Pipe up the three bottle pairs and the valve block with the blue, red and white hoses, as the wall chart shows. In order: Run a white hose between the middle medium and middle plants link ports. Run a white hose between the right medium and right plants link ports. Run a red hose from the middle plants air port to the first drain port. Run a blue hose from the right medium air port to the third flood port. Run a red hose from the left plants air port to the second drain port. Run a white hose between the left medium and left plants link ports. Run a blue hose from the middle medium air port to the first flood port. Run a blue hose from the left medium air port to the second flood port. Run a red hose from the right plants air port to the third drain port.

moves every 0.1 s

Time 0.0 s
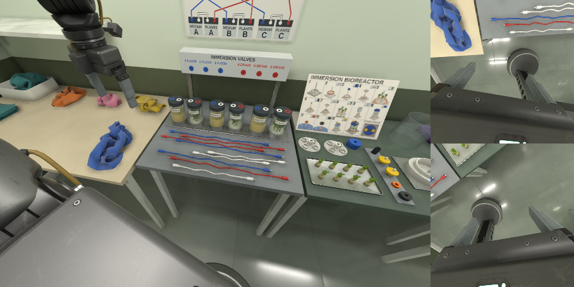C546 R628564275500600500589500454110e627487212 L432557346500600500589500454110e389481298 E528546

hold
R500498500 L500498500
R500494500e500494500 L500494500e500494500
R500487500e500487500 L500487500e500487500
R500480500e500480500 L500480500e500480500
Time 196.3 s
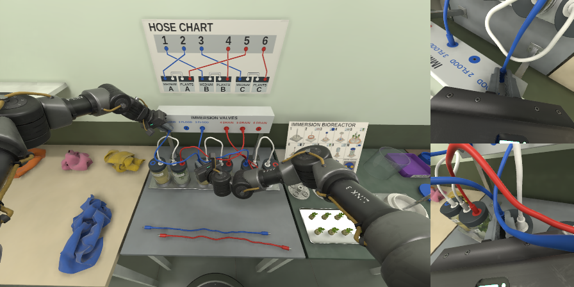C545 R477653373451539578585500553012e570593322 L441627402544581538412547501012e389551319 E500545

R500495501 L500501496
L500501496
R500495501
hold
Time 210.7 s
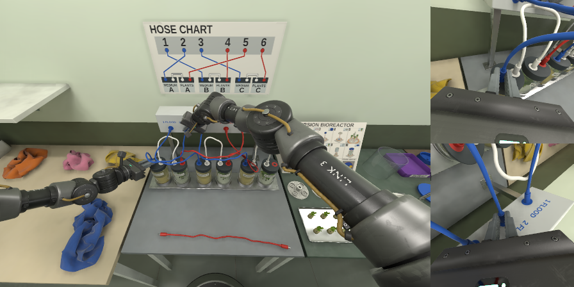C544 R460628405448575541418443501012e531560328 L420653377550538578584501445012e358586286 E500545

hold
hold
R501499523 L500524500
R500499517503502501500 L500517500495501501500
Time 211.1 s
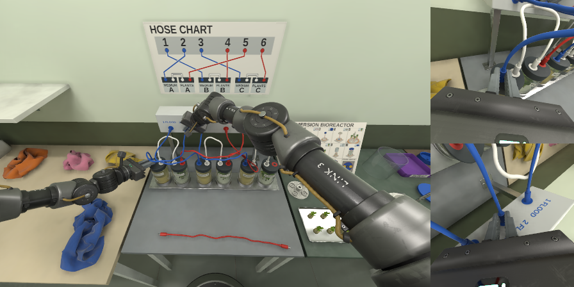C544 R460628405448575541418443501012e529561327 L420653377550538578584501445012e358586286 E500545

R500499509502501501500 L500510500496501500500e499496501
R500499503500500501500 L500503500498501499500
R500499497499499501500 L500498501499500499500
R501499497 L501496501
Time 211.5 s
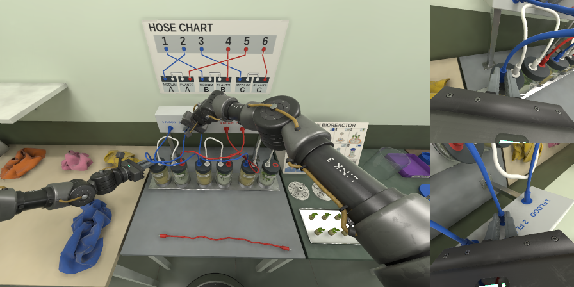C545 R460627402448575540418442501012e535558326 L420653374551538577583499445012e357584282 E500545

R500499496 L500496501
L500496501501500500500
hold
R500499496
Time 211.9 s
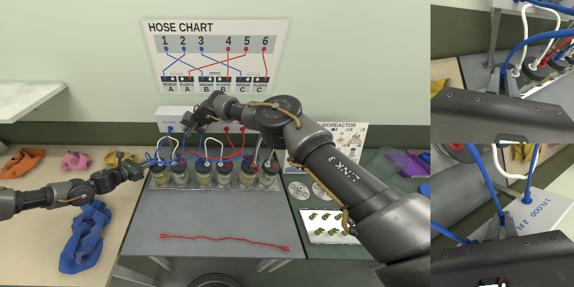C545 R460627401447575540418442501012e536558326 L420653373551539577583499445012e357584281 E500545

R500499496500499500510 L500496500501500500510
R500499496500499500509 L500496500501500500509
hold
hold
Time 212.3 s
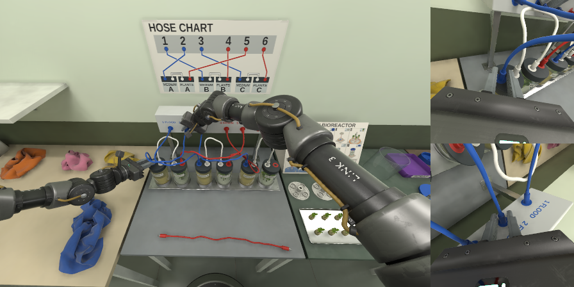C545 R460627401447575539418442500021e536558327 L420652374551538577583499445021e357584282 E500545

R504494497 L497499494
R510486493 L491495486
R515476488e532470507 L485491476499501502500
R518469482 L482488469499502503500
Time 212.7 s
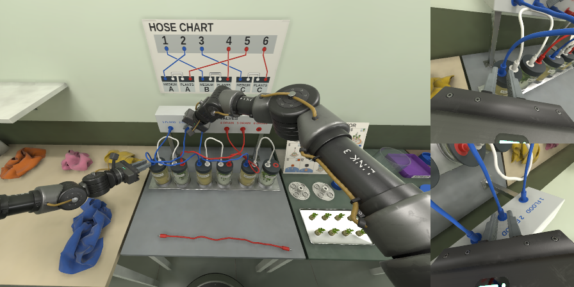C545 R464621398447575539418442500021e543552328 L416650367551540576583500444021e354581277 E500545

R518464479 L481487466498504505500
R516462477 L479489464497505507500
R516462475499502499500 L480491464495507510500
R518464471498504499500 L483494463494509512500
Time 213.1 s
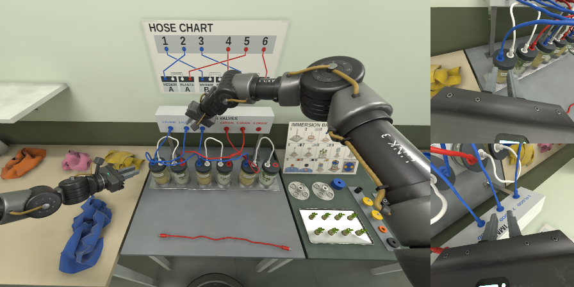C545 R470607389448576540418443502021e556538329 L409646354552548571579506438021e346573267 E500545

R524469466496507499500 L490496466493510514500
R533476460495510498500e534468492 L497498469492511516500
R540485456493514498500e532471491 L506500475491512517500
R544493455492517497500 L512502480491512517500
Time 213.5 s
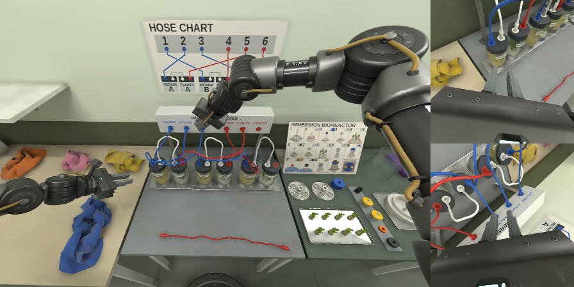C545 R483598374456579542418445517021e569526327 L408645343550565557567514427021e343565261 E500545

R545499455491519497500 L516503485491511517500e504489518
R545502455491519496500 L518505487491511517500e508490527
R545506456491519496500 L519505489492511516500
R546510457491520496500 L520506489492511515500
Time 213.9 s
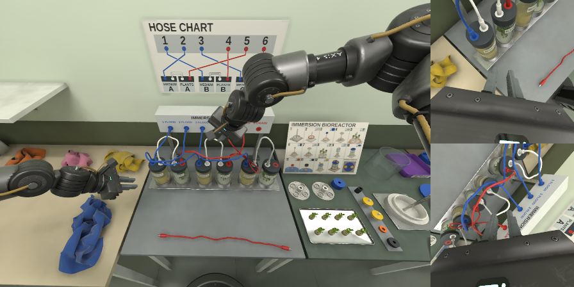C545 R500599357470585543424451543021e578519323 L415647338541581543552518416021e345561269 E500545

R546515460491521497500e511489493 L521506489492510515500
R546519463490521496500 L521507489492510515500
R546524466490521496500 L520508489492510515500
R545528468490520496500 L519508490493509514500
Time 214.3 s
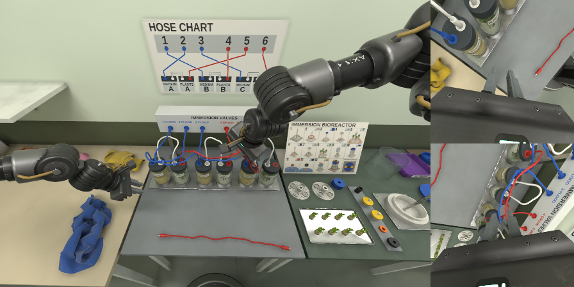C545 R518606343484591539437461567021e582516321 L422649334529591529536518409021e352560284 E500545

R545533470491520496500 L520508490493508513500
R545537473491521496500 L521509489494508512500
R544541475491521496500e510519506 L520510489494508512500
R543544477490520497500e513526506 L519510489494508512500
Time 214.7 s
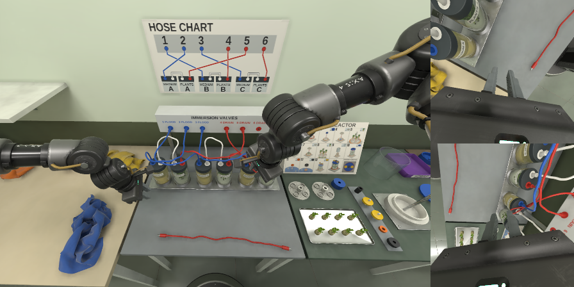C545 R534620333498595530456472585021e586522322 L430653330516597519524515404021e364559299 E500545

R542546480491519497500e514530505 L518510489494508512500
R541549482491519497500 L518511489495507511500
R539550482492519496500 L517513487495507510500
R537549480492518497500 L515514486495506509500
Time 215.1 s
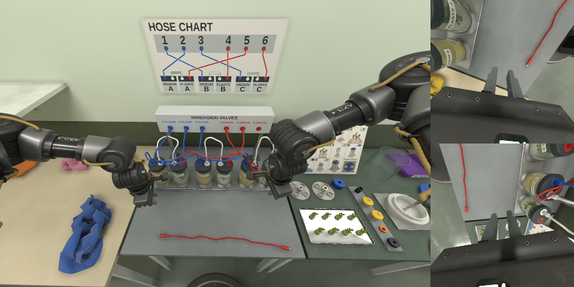C545 R550639326508598518478484596021e592535324 L436657325504599511512511401021e378559312 E500545

R534549476493517497500 L515516483495506509500
R531549473493516497500 L514518482495506509500e540508522
R527547471494515497500 L512519480496506509500
R523545468494513498500 L510521478496505508500
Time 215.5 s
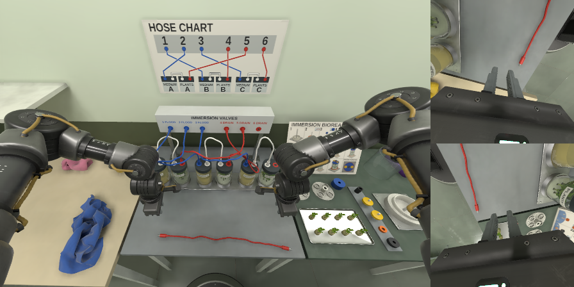C545 R560656317514599508497492600021e598551324 L441663319494600506505506400021e393563320 E500545

R519542465495512498500e515547492 L508523476497505507500
R515538464496510498500 L506523476497504506500
R510535464497508499500 L504524475497503505500
R507531465497506499500 L503523475498503504500
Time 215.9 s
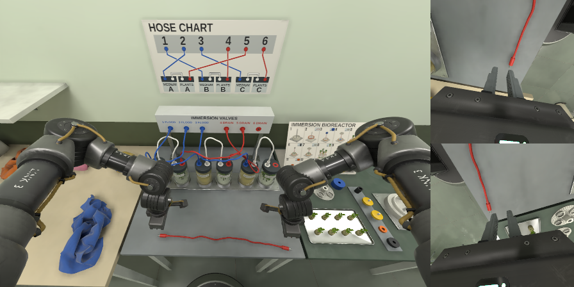C545 R567673302517599500511498599021e602568321 L444674309485599502499501400021e404571323 E500545

R504525468498505499500 L501521478498502503500
R502519473 L501517482499502502500
R500512481499502500500 L500512489
L500506494
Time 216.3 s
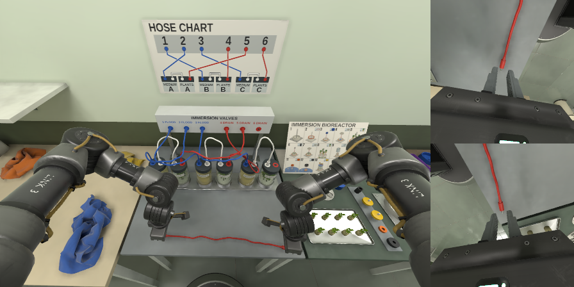C545 R568679293517598497516500599021e602578319 L444680303483599501496500400021e409579323 E500545

hold
R500500500
hold
R500500500
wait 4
R499500500
L500500499
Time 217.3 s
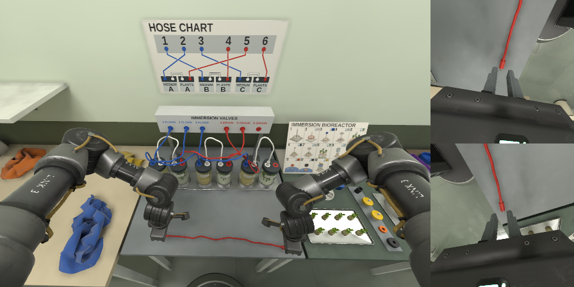C545 R568680293517598497516500599021e602578319 L444680303483599501496500400021e409579323 E500545

hold
R500500500
hold
R500501500500500499500 L500501500500500501500
R502506500499501495500 L498506500500500505500
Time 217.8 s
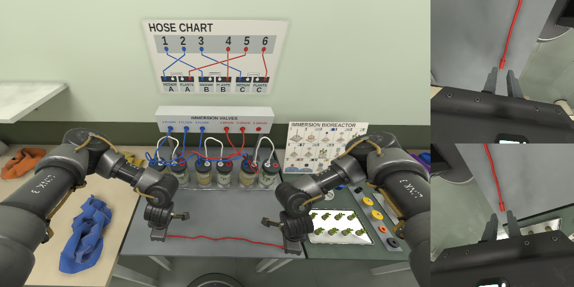C545 R568680293518598497516500599021e601578319 L444680303483598501496500400021e409579323 E500545

R503513499499503491500 L496512500500500509500
R504519499498504488500 L494519500500499512500
R505522499498504488500 L494522500501499513500
R505523499498504489500 L495524499501500511500
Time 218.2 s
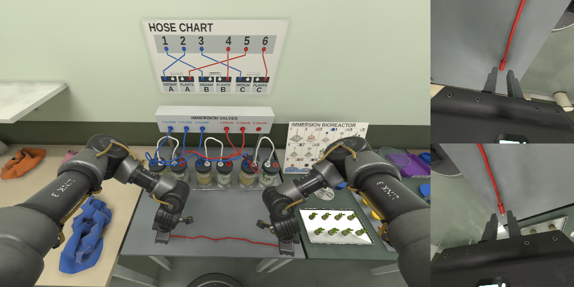C545 R570687293532594493521500598021e591584321 L442687303467595501497500400021e420585323 E500545

R504523498498503492500 L496522500501500508500
R502518499 L497518500500500505500
R501512500500500498500e492508499 L498512500
R500506500 L499506500
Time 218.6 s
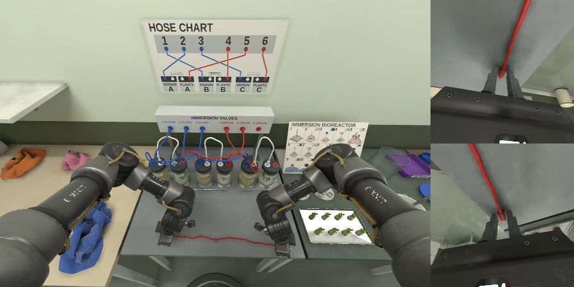C545 R570693292538592492522500597021e585590320 L441694303462592501497500400021e425591321 E500545

hold
R500500500
R500500500500500500493 L500500499500500500492
hold
hold
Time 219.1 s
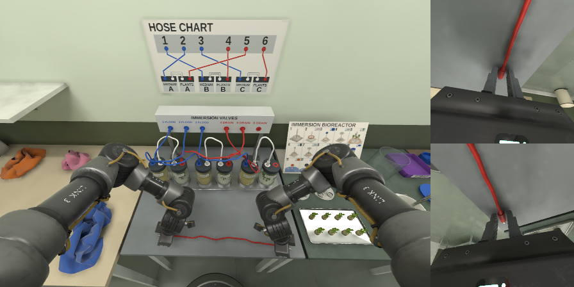C545 R570694292538592492522500597019e585591320 L441694303462592501497500400017e425592321 E500545

hold
hold
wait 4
R500501500 L500502500e503498501
R500503500 L500504500
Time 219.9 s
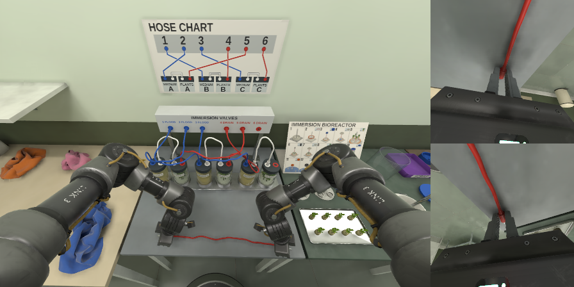C545 R570694292538592492522500597014e585591320 L441694303462592501497500400014e426592321 E500545

R500505500500500500497 L500506501
R500506500500500500509 L500507501
R500506500500500500490 L500506500
L500506500500500500493
